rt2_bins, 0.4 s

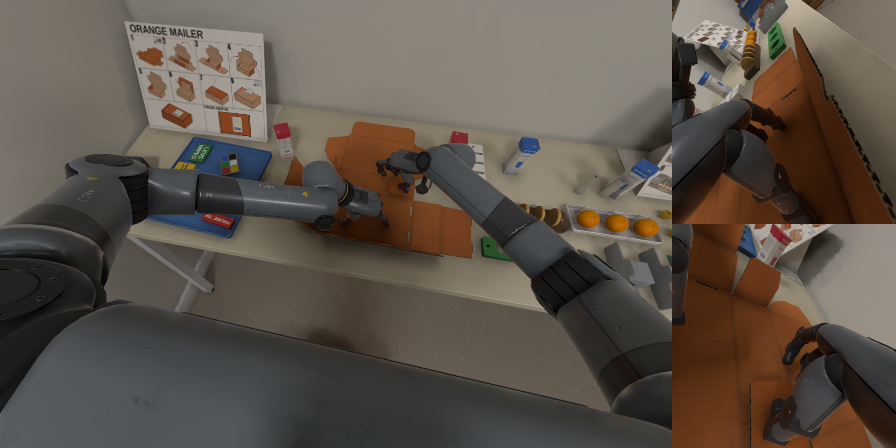R 663 -41 19, 8 11 -99, 57 81 13, 27, tips 19 17 107, 27 77 109, 6 44 75, -13 41 67. L 510 16 14, 15 -3 -99, -23 97 -6, 76, tips 17 19 118, 29 -103 124, 6 -44 75, -13 -40 67. Base. Camera 111 14 673, 49 10 -87, 21 -98 0

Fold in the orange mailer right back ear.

0 128 130 124 128 128 128 181 127 127 128 128 128 128 128 128 128 128 128 128 128 127 128 128 128 128 94 128 128 128 128 128 128 128 128 128 128 128 128 128 128 128
